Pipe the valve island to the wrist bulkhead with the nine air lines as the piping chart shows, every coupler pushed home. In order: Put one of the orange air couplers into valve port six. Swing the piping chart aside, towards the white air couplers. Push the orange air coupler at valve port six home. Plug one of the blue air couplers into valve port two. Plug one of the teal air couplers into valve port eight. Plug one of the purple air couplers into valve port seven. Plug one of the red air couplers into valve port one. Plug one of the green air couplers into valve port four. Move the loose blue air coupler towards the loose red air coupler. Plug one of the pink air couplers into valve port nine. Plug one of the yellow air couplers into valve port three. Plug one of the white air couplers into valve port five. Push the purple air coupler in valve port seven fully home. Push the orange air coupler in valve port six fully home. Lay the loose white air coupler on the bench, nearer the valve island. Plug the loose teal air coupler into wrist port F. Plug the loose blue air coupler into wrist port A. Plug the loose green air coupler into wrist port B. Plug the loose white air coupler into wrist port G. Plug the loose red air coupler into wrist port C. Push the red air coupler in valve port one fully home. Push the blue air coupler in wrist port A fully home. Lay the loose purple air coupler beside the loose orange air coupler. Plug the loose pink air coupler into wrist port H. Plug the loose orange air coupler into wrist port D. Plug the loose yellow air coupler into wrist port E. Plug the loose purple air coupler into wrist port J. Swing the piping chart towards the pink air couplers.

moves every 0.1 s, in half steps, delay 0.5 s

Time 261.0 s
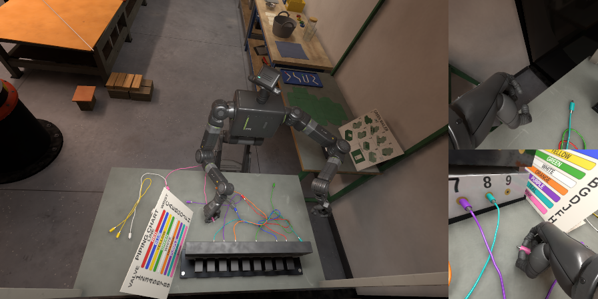C554 R532803336518593469415500448002t519534606i518556608m507545562r490543556l478542550e511783432 L678775343482594470403487520014t517473606i517432608m506457574r490460566l478461560e705722429

Ri500501500
Rt500498500i500502500
Rt500497501i500502500
Rt500496500i499504500
Rt499492501i499509500m500499505r500498504l500498504
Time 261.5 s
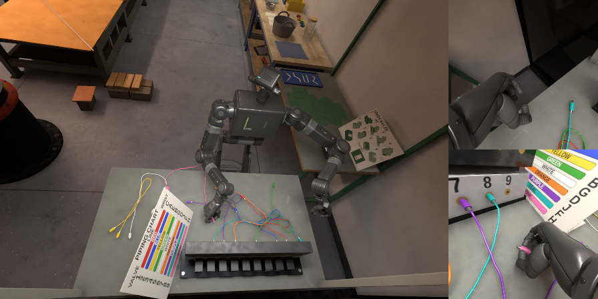C554 R532803336518593469415500448002t519534606i518556608m507545562r490543556l478542550e511783432 L678774343482594470403487520014t517473606i517432608m506457574r490460566l478461560e705722429

Rt499495500i499508499m500498507r500499504l501497504
Rt499499499m500499508r500498507l500499504
Rt499501499m499500506l500499502
Rm499500504r500500503l500500502
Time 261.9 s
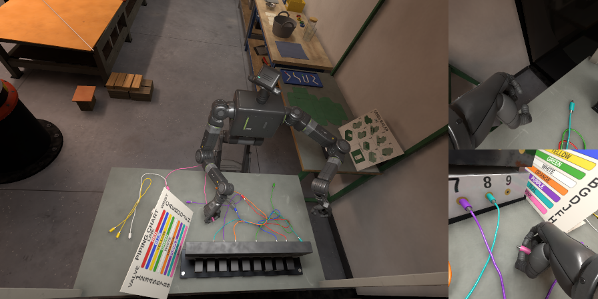C554 R532803336518593469415500448007t519531607i518559608m507545562r490543556l478542550e511783432 L678775343482594470403487520014t517473606i517432608m506457574r490460566l478461560e705722429

Rm500500503r500500502
R498494501r500500502l500500502
R497490502
R492472510r500500501l500500502
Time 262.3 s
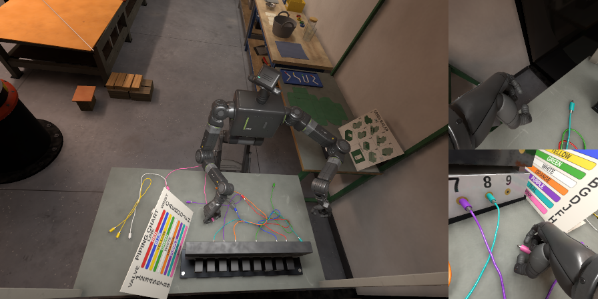C554 R532803336518593469415500448015t518526606i517568607m507543570r490541562l478540555e511783432 L678775343482594470403487520014t517473606i517432608m506457574r490460566l478461560e705722429

R484454520r500500501
R479448530
R476456537502500499500l501500501
R480472532
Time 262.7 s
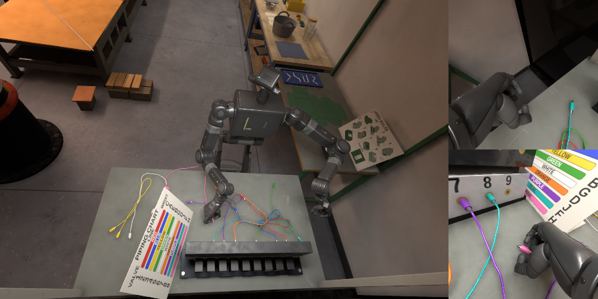C554 R532803336518593469415500448015t517526606i517568607m506543574r490540565l478540557e511783432 L678775343482594470403487520014t517473606i517432608m506457574r490460566l478461560e705722429

R489486516
hold
hold
hold
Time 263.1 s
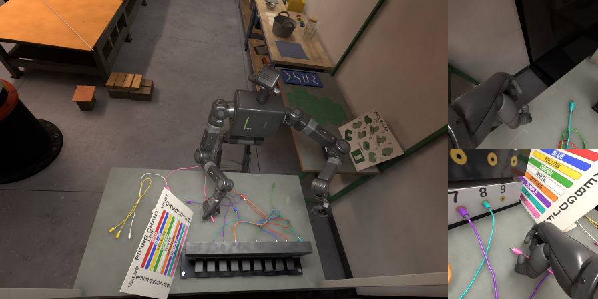C554 R529795340518593469415500448015t517526606i517568607m506543574r490540566l478540559e509783432 L678775343482594470403487520014t517473606i517432608m506457574r490460566l478461560e705722429

hold
R505510492499504498500
R509522485497508499500
R513534480498508501500
